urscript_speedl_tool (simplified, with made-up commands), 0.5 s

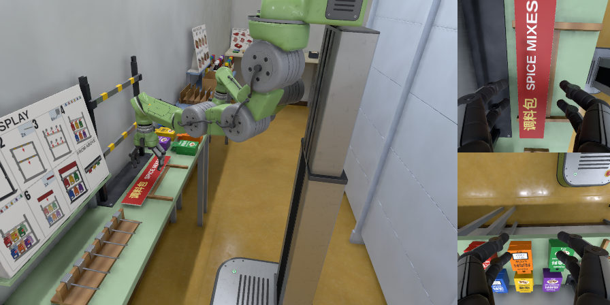R -44 578 1383, -17 99 2, -13 0 -99, 79, tips 18 -48 147, 18 47 147, -18 47 147, -18 -47 147. L -293 622 1047, 1 100 0, 99 -1 -12, 84, tips 18 50 147, 18 -50 146, -18 -50 147, -18 50 147. Base. Camera 698, 3 47 88, 100 -6 0

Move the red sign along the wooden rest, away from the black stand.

right: speedl(in_tool([0.001, 0.000, -0.001, 0.00, 0.00, 0.00]), a=5)
right: rq_move(96)
right: set_thumb([0.000, 0.000, 0.000])
right: set_index([0.000, 0.000, 0.000])
right: set_middle([0.000, 0.000, 0.000])
right: set_ring([0.000, 0.000, 0.000])
left: speedl(in_tool([-0.001, -0.001, 0.031, 0.00, 0.00, 0.00]), a=5)
left: rq_move(85)
left: set_thumb([0.000, 0.000, 0.000])
left: set_index([0.000, 0.000, 0.000])
left: set_middle([0.000, 0.000, 0.000])
left: set_ring([0.000, 0.000, 0.000])
set_base([0.000, 0.000, 0.000])
